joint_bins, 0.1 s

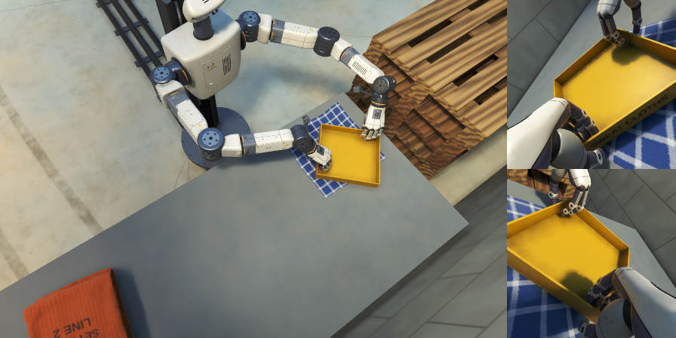R joints 90 11 -92 68 76 -54 25, 670 67 830, 0 0 -100, 79 61 0, 25, tips 15 26 124, 21 65 125, 4 67 125, -12 64 122, -28 69 110. L joints 84 41 -76 48 107 -69 -51, 711 326 830, 1 0 -100, -61 79 0, 20, tips 16 -30 125, 21 -63 126, 4 -65 125, -12 -65 122, -28 -69 109. Torso joints 531. Base. Camera 881 -526 2006, -28 29 -91, 68 73 2

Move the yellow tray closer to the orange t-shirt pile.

128 128 128 128 128 128 128 51 128 128 128 128 127 128 128 127 128 128 127 128 128 127 128 128 128 128 128 128 128 128 27 127 127 128 128 130 128 128 129 128 128 129 128 128 129 128 128 128 128 128
